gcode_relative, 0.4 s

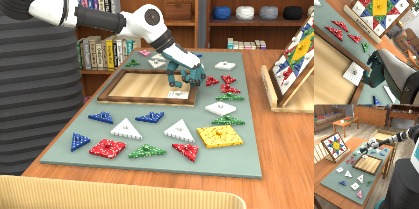R 383 -549 50, 0 0 -100, 92 -40 0, 10, tips 17 29 107, 17 65 107, 6 43 74, -10 41 63, -22 38 57. Base. Camera -15 -1432 414, 31 87 -39, 94 -34 -3

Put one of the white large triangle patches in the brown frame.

G91 G1 X11.8 Y-81.4 Z0.5 A0.1 B-0.1 C7.1 S10.4
M100 (ring) 0.1 -0.1 2.5
M100 (little) 0.4 0.4 1.2
